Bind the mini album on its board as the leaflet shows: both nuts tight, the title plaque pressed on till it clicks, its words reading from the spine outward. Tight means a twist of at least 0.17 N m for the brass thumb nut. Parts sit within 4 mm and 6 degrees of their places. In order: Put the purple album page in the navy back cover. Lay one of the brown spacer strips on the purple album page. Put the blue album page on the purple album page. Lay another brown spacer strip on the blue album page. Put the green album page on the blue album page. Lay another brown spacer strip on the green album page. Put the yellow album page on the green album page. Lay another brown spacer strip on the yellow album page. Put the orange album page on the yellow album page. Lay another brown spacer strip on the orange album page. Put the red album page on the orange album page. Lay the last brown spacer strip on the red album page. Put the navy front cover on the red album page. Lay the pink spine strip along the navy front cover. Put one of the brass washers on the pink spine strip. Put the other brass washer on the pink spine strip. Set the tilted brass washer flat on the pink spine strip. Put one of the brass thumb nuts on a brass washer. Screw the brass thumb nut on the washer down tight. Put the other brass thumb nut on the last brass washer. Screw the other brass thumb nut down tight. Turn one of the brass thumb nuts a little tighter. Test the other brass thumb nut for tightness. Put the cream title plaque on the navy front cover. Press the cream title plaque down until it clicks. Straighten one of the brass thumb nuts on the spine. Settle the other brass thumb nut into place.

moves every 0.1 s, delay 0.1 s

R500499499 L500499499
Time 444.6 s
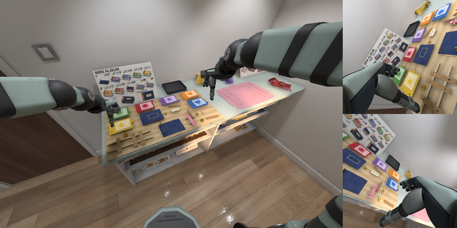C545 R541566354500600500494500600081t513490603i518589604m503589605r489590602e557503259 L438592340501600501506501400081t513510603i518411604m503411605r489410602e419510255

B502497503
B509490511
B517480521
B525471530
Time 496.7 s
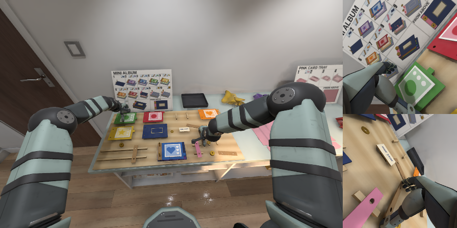C545 R549646349513599502496499600081t512485601i518595601m503591604r489588602e571539300 L424637387500600502508502400081t513524596i518398596m503397598r490397594e424556297

R500499500t500499499i500500499m500501499 L499522500
Rt500499499m500502499r500502500 L499519500
R501497499t500498499i500502499m500502499r500502500 L500513499
R501493498500499502500t500495498i500509495m500506497r500506498 L500506498
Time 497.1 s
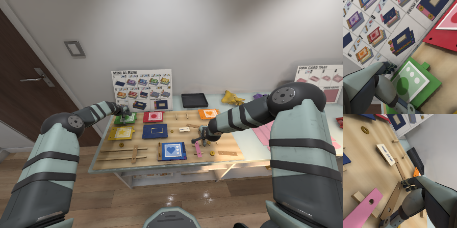C545 R549646349513599501496499600081t512484600i518594602m503593603r489590602e571539300 L423646387500600502508502400081t513524596i518398596m503397598r490397594e424562298

R501488499500499503500t501493497i500509494m500508496r500509495
R501481499500500505500t501495497i500505496m500507496
R501477499500500506500i500502498r500508495
R501479499500500506500t498500499i500502498
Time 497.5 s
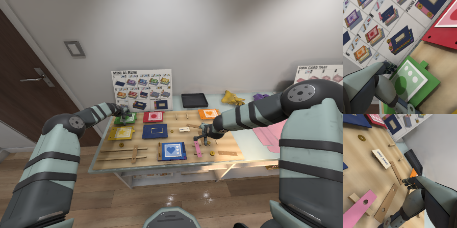C545 R549640348507600501495499600081t513477597i518600599m503600599r489598597e575535296 L423647387500600502508502400081t513524596i518398596m503397598r490397594e424564299

R501483499500500504500t500500499i500502497
R500488500500500503500
R500492500500500502500
R500494499500500501500i500501499
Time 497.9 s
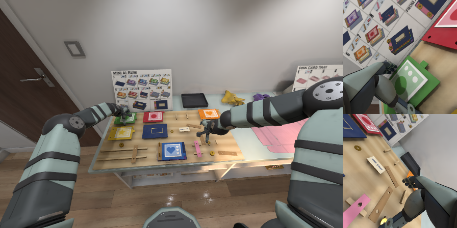C545 R549634349502600501495499600081t513478596i518600598m503601598r489602595e580531292 L423647387500600502508502400081t513524596i518398596m503397598r490397594e424564299

R500496499500500501500
R500497499
hold
hold
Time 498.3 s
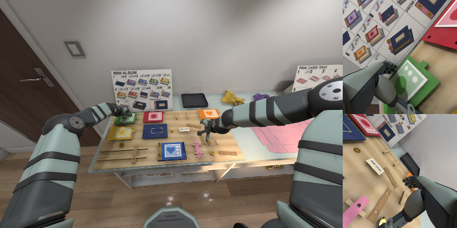C545 R549632349500600501495499600081t513477596i518601597m503601598r489602595e581530290 L423647387500600502508502400081t513524596i518398596m503397598r490397594e424564299

R500499499
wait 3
Ri499499500
Rt499503502i498496502m500486503r500492502
Rt500506505i496492505m500455495r500467503
Rt499510506i496490506m501442477r501438482
Rt500510505i497491505m502452464r502442462
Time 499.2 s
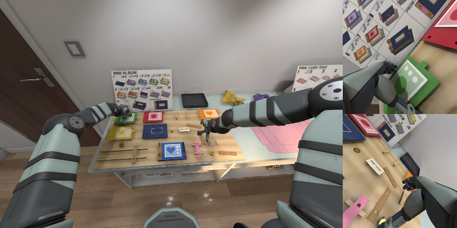C545 R549632349500600501495499600081t513481599i515597600m503572599r489582599e581530290 L423647387500600502508502400081t513524596i518398596m503397598r490397594e424564299

Rm502476469r501465462
hold
hold
Rm500500498r501500495
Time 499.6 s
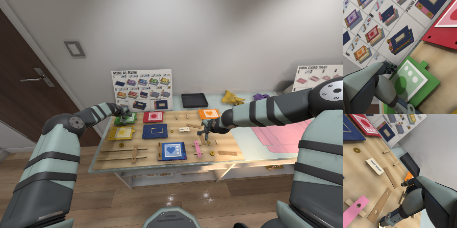C545 R549632349500600501495499600061t513489603i513590604m505537565r491534561e581530290 L423647387500600502508502400081t513524596i518398596m503397598r490397594e424564299

R500499499500498501500t500508501i500497501 Lt500496502i500503502m500504502r500504503
R500500499500494501500t500511497i500493502 Lt500495503i500505503m500505503r500505504
R501500500500487500500t500514492i500490499 L501499499m500505503r500506504
R501501501500479500500t500512488i500489494 Li500504503m500505503r500506504
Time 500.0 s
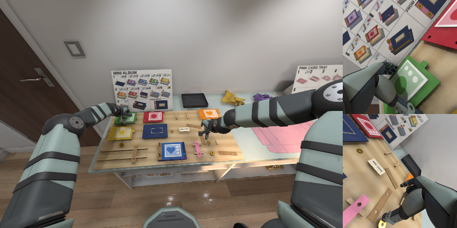C545 R549632349500600501488499599050t513498603i513585605m505537563r492534556e583531290 L423647387500600502508502400081t513520598i518401598m503401600r490400597e424564299

R500502502500472500500t500511489i499490489 Li500503503m500505503r500507503
R500502502501468500500t501510494i500491488 Lt500498501i500504503m500504503r500506503
R500502502501465500500t500504497i500491492 Lt500498501i500506503m500504502r500506502
R500502502500464500500t500503499i501491496 Lt500501500i500509504m500505503r500499500
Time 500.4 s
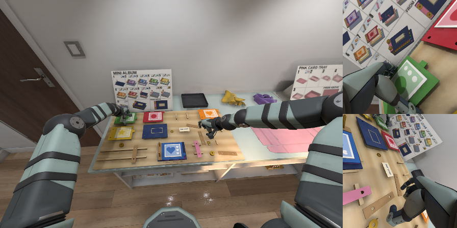C545 R548633350500600501447499585029t513512591i513570594m505537563r492534556e590534288 L423647387500600502508502400081t513518599i518405601m503406603r490407601e424564299

R500502502500464500500t500504500i500497499 Lt500502499i500503501m500505502r500499499
R500502502500465501500i500497500 Lm500505501
R499502501500465501500t500501500i500498500m500500499r500500499 Lm500505500
R499503501500465500500t500502499i501495499m500500497r500500498 Lt500495502i500502501m500499500
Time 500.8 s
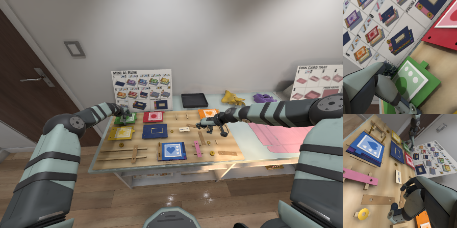C545 R548635351499600500411499545022t513516591i513564592m505537563r492534556e591540291 L423647387500600502508502400081t513521598i518408602m503411605r489407600e424564299

R499502501500469500500t500499500i500499500m500499500r499500500 Lt500491503i500505502m500500501
R499502501500474500500t500499500i500499500m500500501 Lt499489504i500506503m500501501
R499501500500481500500t501500500i500501500r500500501 Lt499492503i500508503m500504501
R499500500500488500500 Lt499494502
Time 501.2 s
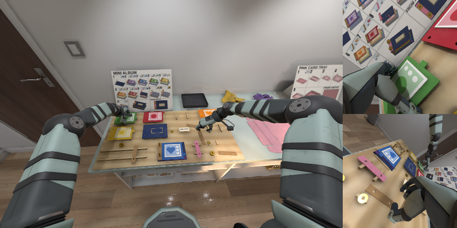C545 R548636352499600500400499502021t513515591i514561592m505536562r491534556e586546297 L423647387500600502508502400081t513516600i518406602m503409605r489407600e424564299

R500500499500492500500t500501500
R500500499500495500500 Li500508503
R500500499500497500500
R499499499500498500500
